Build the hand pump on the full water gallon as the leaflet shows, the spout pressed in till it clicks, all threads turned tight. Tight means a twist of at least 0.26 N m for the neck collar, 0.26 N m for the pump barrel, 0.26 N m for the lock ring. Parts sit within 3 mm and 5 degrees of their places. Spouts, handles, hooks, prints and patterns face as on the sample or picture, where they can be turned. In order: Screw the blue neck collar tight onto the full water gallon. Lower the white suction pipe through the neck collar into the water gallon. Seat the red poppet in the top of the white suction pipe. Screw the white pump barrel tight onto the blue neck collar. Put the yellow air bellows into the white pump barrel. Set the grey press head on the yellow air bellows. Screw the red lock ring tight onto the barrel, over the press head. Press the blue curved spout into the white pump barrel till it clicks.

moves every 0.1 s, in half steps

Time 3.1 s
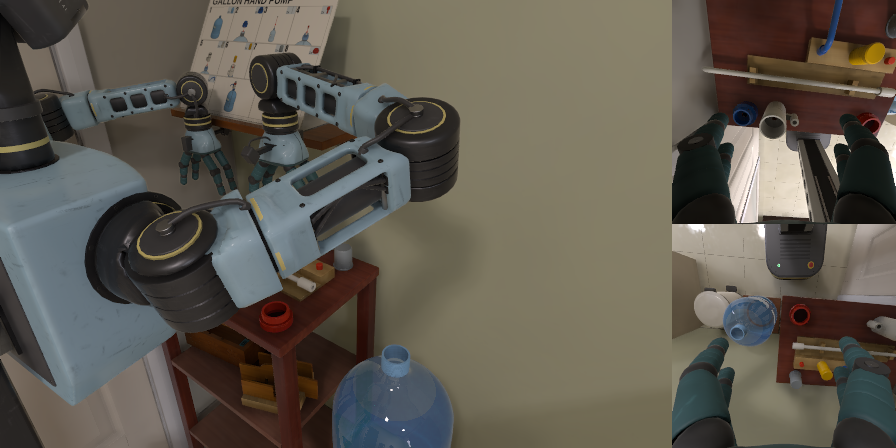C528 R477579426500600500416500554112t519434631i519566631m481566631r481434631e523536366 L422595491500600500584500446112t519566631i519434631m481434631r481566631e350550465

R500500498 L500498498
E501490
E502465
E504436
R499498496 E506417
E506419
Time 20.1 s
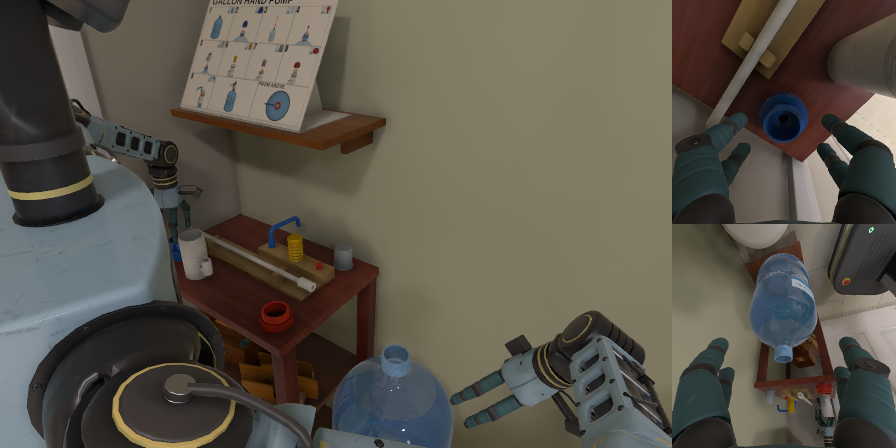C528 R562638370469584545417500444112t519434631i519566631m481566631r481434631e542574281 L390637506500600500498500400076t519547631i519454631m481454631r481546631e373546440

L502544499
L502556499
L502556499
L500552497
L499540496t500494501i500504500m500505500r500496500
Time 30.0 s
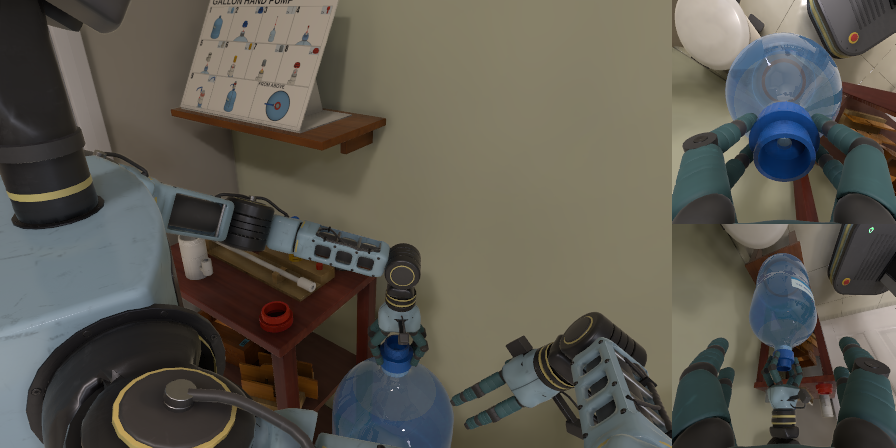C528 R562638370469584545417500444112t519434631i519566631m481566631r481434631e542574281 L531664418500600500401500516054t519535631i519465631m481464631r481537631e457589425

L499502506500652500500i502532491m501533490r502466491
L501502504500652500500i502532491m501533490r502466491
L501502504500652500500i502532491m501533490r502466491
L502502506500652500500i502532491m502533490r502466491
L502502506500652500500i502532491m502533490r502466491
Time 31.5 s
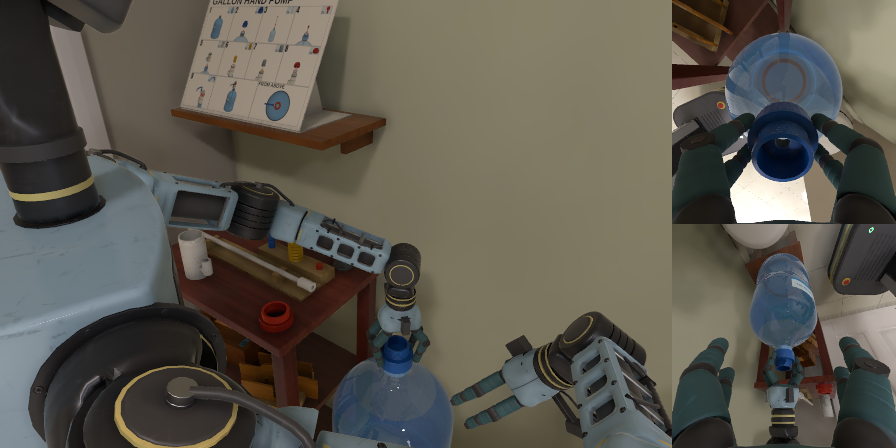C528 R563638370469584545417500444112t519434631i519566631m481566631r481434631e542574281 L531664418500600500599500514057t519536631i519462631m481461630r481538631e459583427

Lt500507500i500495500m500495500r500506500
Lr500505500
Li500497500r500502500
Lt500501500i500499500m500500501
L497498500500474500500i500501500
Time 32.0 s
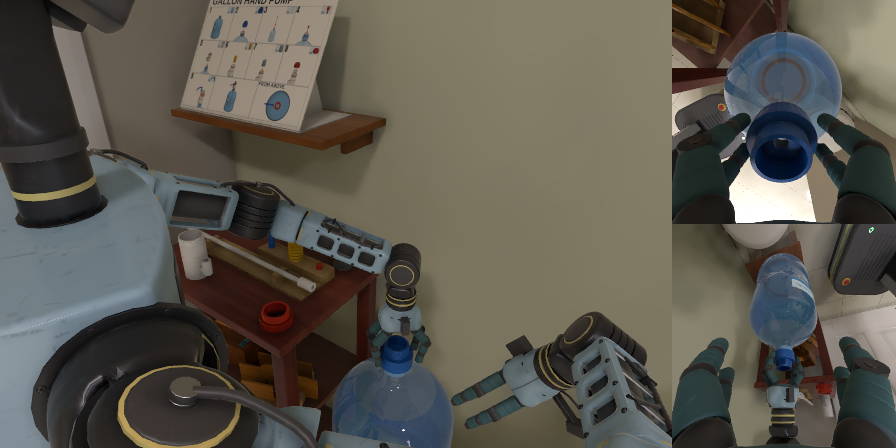C528 R563638370469584545417500444112t519434631i519566631m481566631r481434631e542574280 L532664418500600500599500512069t519542631i519457631m481456631r481542631e459583427

L497500500500430500500i500501500m500502500
L497500500500388500500
L497500500501364502500m500501500
L497498500501354502500e502506493
L497498500501350502500
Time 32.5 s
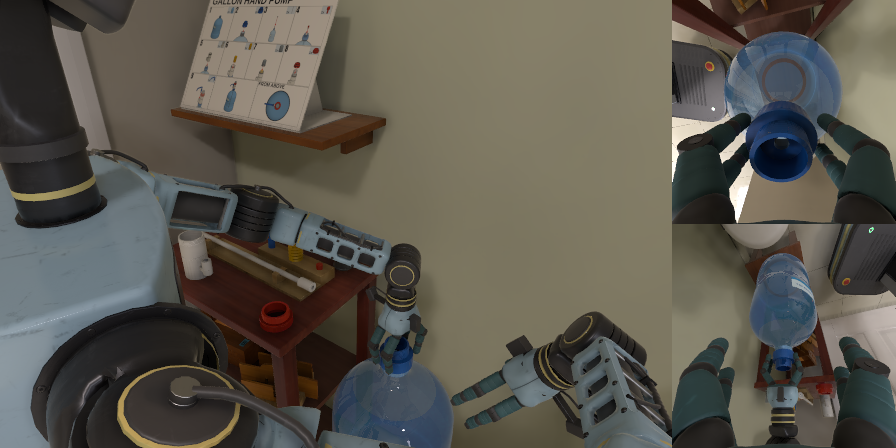C528 R563638370469584545417500444112t519434631i519566631m481566631r481434631e542574280 L532665418500600500570500572068t519542631i519458631m481458631r481542631e459585427

L497498500502348499500
L497498500502348499500
L497500500500350500500
L497500500500350500500e503506490
L497500500500350500500
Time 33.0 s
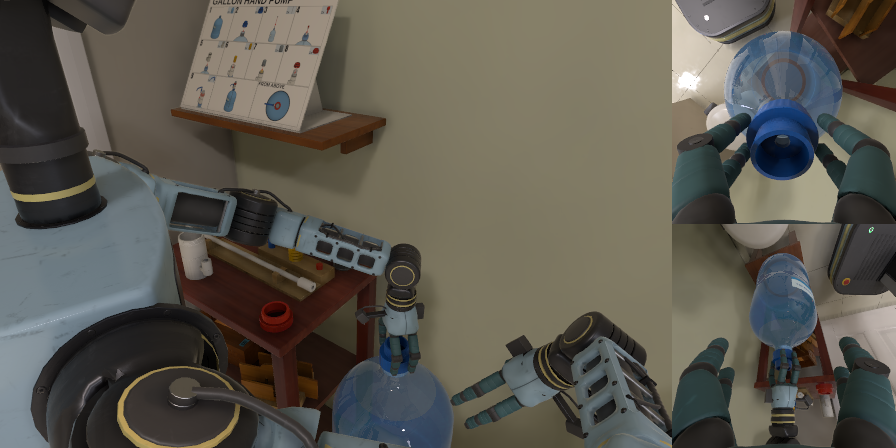C528 R563638370469584545417500444112t519434631i519566631m481566631r481434631e542574280 L532664418500600500473500596068t519542631i519458631m481458631r481542631e458587426

L497498500500348500500
L497498500500348500500
L497498500500348500500
L497500500500350500500
L497500500500350500500e499510493
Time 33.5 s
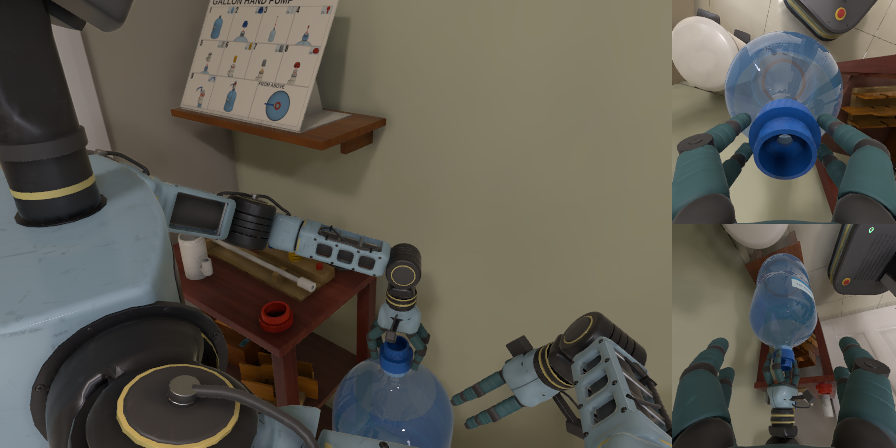C528 R563638370469584545417500444112t519434631i519566631m481566631r481434631e542574280 L532664418500600500403500526068t519542631i519458631m481458631r481542631e458589425

L497498500502350499500
L497498500502348499500
L496498498500348500500
L497500500500348500500
L497498500500350500500e503510490
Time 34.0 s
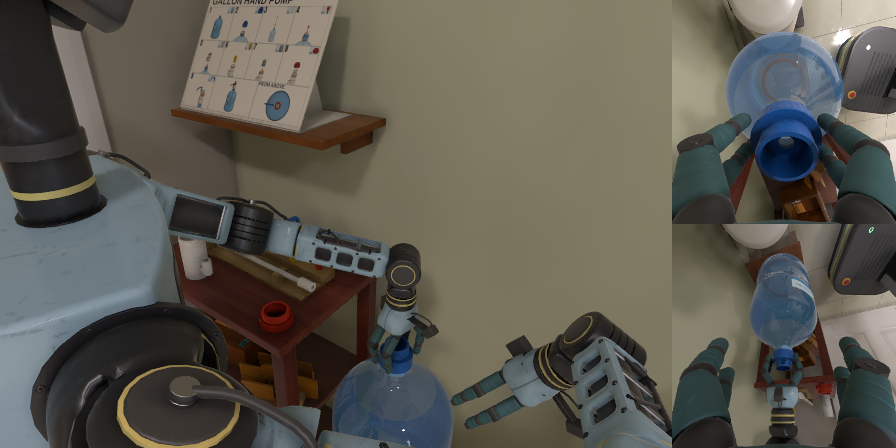C528 R563638370469584545417500444112t519434631i519566631m481566631r481434631e542574280 L532664418500600500429500429068t519542631i519458631m481458631r481542631e457592424

L497500500500350500500
L497498500501350502500
L497498500500348500500
L497500500503348500500
L497500500503348500500e501510489
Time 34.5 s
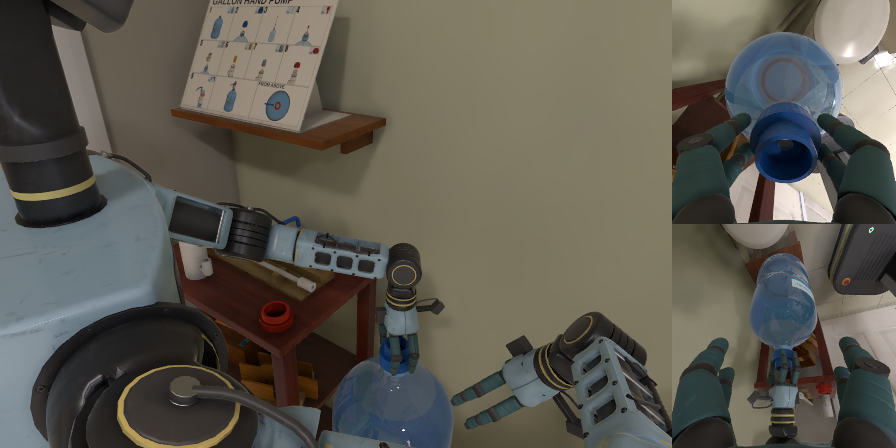C528 R563638370469584545417500444112t519434631i519566631m481566631r481434631e542574280 L532664418500600499525499403068t519542631i519458631m481458631r481542631e456594422

L496500498503350500500
L497498500502350499500
L497498500502374499500t500495500i500505500m500505500r500495500
L497498500500418500500
L497498500500460500500t500495500i500505500m500505500r500495500
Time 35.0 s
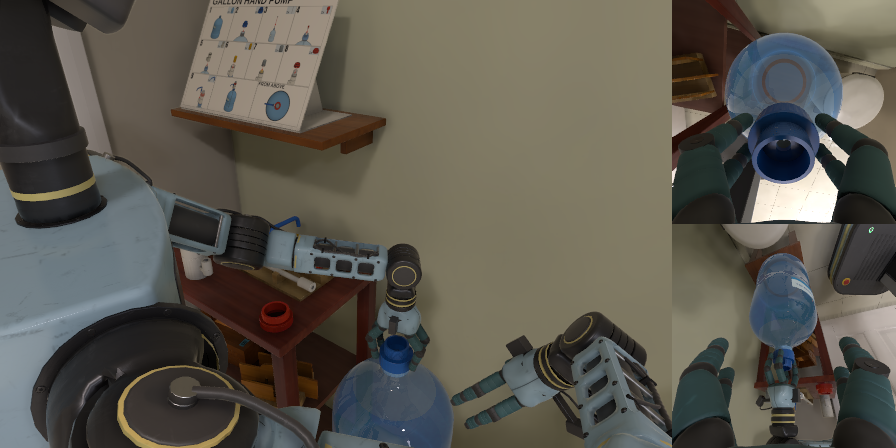C528 R563638370469584545417500444112t519434631i519566631m481566631r481434631e542574280 L531664418500600500592500462061t519539631i519461631m481460631r481540631e455597420

Lt500495500i500505500m500500499r500495500
Lt500495500i500505500m500500499r500500501
Lt500499500i500502500m500502500r500498500
Lt500492499i500514498m500516499r500485498
Lt500483497i500527494m500529495r500472494
Lt500477495i500535490m500536491r500465490
hold
Lt499479495
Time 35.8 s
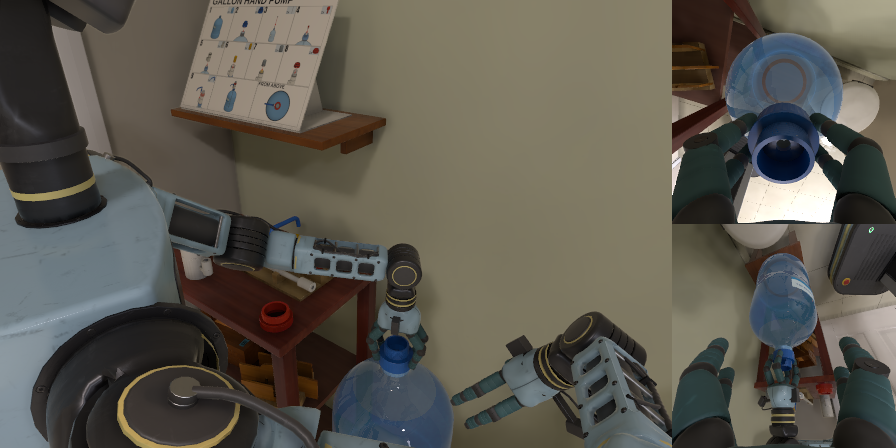C528 R563638370469584545417500444112t519434631i519566631m481566631r481434631e542574280 L532664418500600500594500467052t519533631i519465631m481462631r481536631e455597420

Lr500466490
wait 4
L494498499
hold
hold
hold
L496498501500546500500
L496498501500592500500
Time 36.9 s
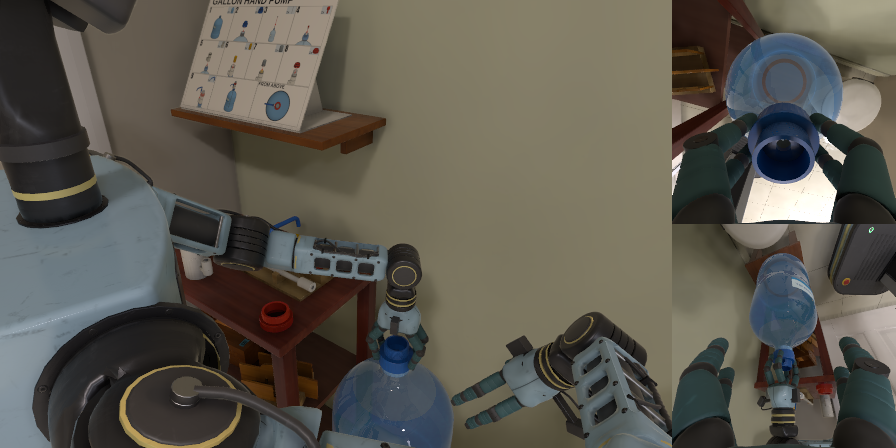C528 R563638370469584545417500444112t519434631i519566631m481566631r481434631e542574280 L532664418500600500591500458052t519534631i519465631m481463631r481537631e455597420

L496498501499630498500e507482512
L496498501499646498500
L496498501499650498500
L494498502500652500500
L494498502500652500500
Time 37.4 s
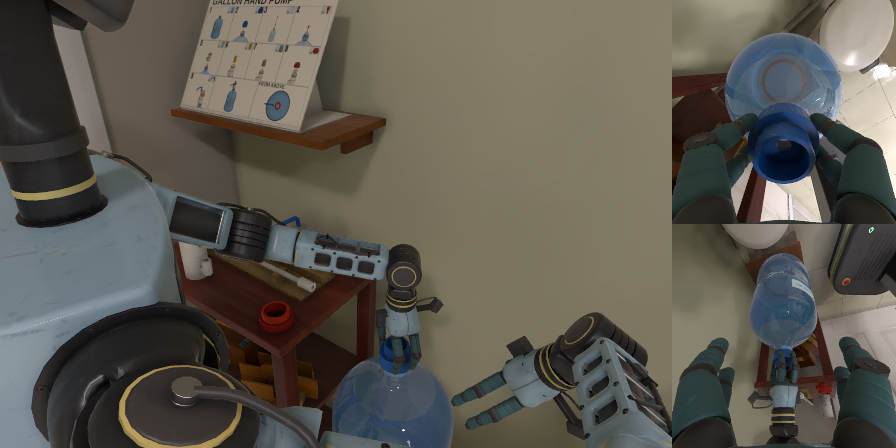C528 R563638370469584545417500444112t519434631i519566631m481566631r481434631e542574280 L532665418500600500515500401052t519534631i519465631m481463631r481537631e456594422

L494498502500652500500
L495498504498652501500e507480509
L494498505498652501500
L495498507498652501500
L495498507498652501500
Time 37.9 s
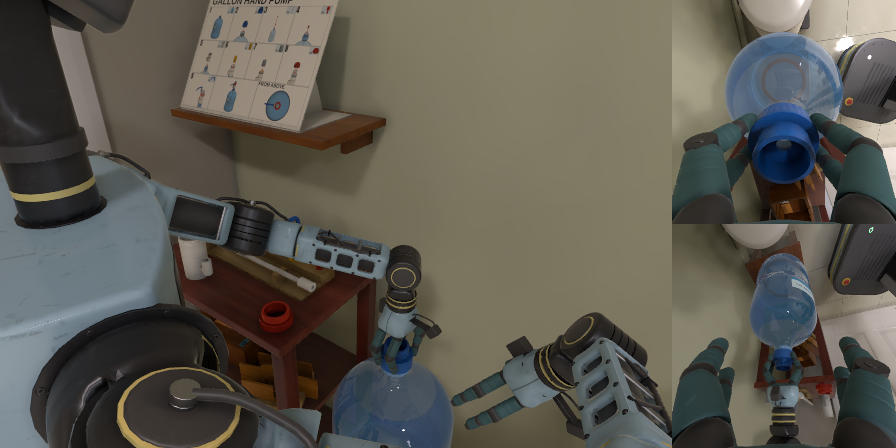C528 R563638370469584545417500444112t519434631i519566631m481566631r481434631e542574280 L531665417500600500422500437052t519534631i519465631m481463631r481537631e457591424

L495498507498650501500
L496498508500652500500
L498498507500652500500e509482505
L498498507500652500500
L499498508498652501500
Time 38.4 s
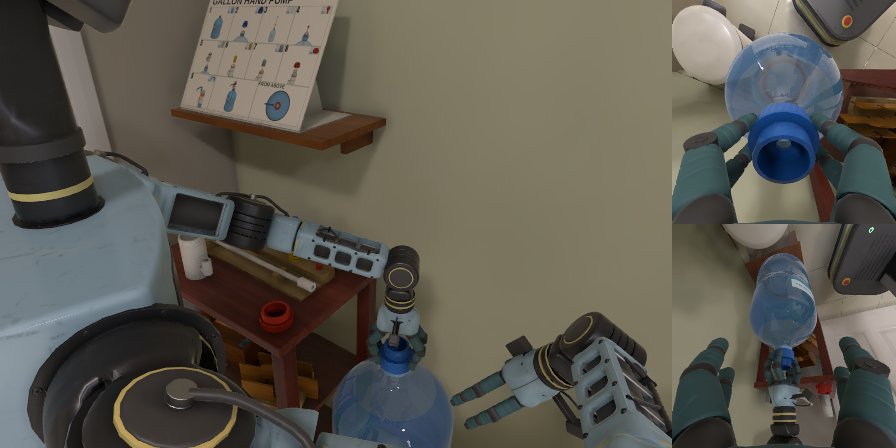C528 R562638370469584545417500444112t519434631i519566631m481566631r481434631e542574280 L531665417500600500406500535052t519534631i519465631m481463631r481536631e457589425

L499498508500650500500
L501498507500652500500
L501498507500652500500
L502498506501652502500e513484497
L502498506502652499500
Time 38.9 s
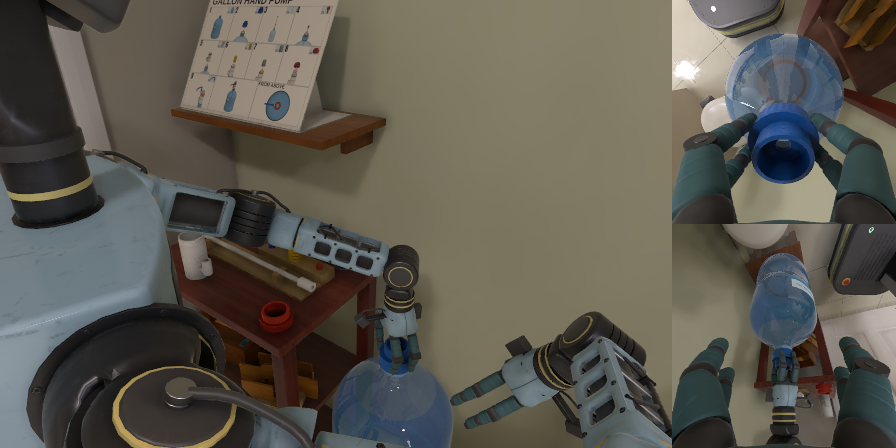C528 R562638370469584545417500444112t519434631i519566631m481566631r481434631e542574281 L531665418500600500483500598052t519533631i519465631m481463631r481536631e458587426

L501498504502652499500
L502498503502652499500
L502498503502652499500
L501498502500652500500e509486498
L501498502500652500500
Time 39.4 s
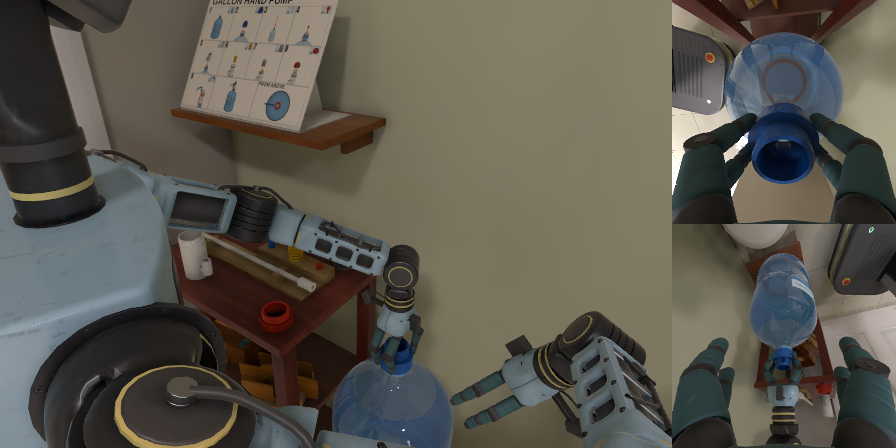C528 R562638370469584545417500444112t519434631i519566631m481566631r481434631e542574281 L531665418500600500576500565052t519533631i519465631m481462631r481536631e459585427

L500498500500644500500t499485497i501526494m501526495r501474494
L500498500502604499500t500495499i500509499m500509499r500491499
L500498500502560499500t500501500i500499500m500499500r500501500
Lt500503500i500497500m500497500r500503500
Lt500505500i500496500m500496500r500505500
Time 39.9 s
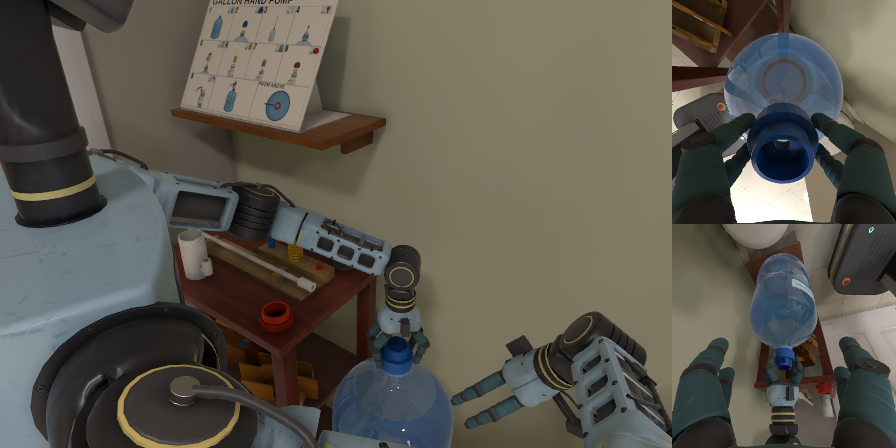C528 R563638370469584545417500444112t519434631i519566631m481566631r481434631e542574280 L531665418500600500599500514058t520536631i519462631m481459631r481539631e459584427

L497498500t499508500i500495500m500495500r500506500
Li500495500r500503500
Lt499503500i500497500m500501500
L497498500500494500500i500499500m500502500
L497498500500460500500
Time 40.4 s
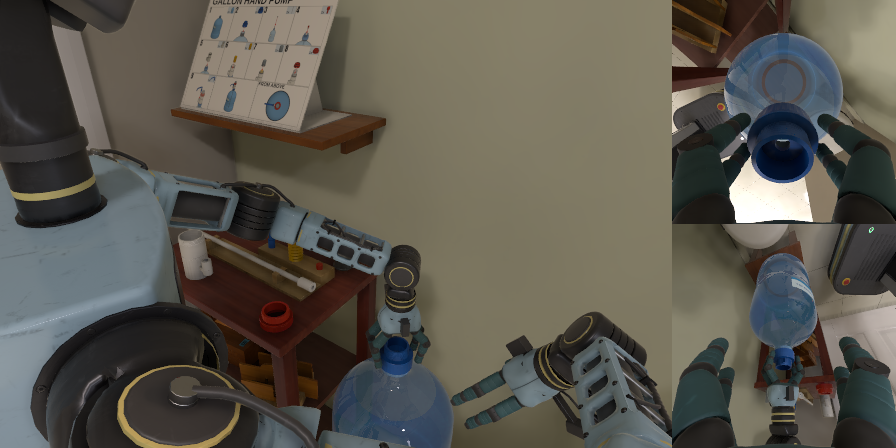C528 R563638370469584545417500444112t519434631i519566631m481566631r481434631e542574280 L531665418500600500599500515069t518542631i519458631m481457631r481542631e459584427

L497498500500422500500
L497500500500390500500
L497500500500376500500e499502496
L497498500500372500500
L497498500502370499500
